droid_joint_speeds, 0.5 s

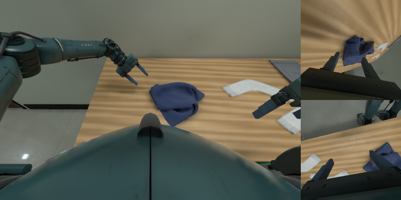R joints 22 124 -24 137 114 -69 29, 259 -368 1049, 0 0 -100, 0 100 0, 110. L joints 88 21 -117 57 -28 60 24, 552 52 908, -17 -66 -73, 29 -74 60, 67. Torso joints 419. Base. Head 0 54. Camera 102 0 1337, 58 0 -81, 0 -100 0

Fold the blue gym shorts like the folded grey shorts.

[0.00, 0.00, 0.00, 0.00, 0.00, 0.00, 0.00, 0.00, -0.04, -0.11, -0.03, -0.11, 0.09, 0.02, 0.33, 0.43, 0.000, 0.000, 0.000, 0.000, 0.00, 0.00]
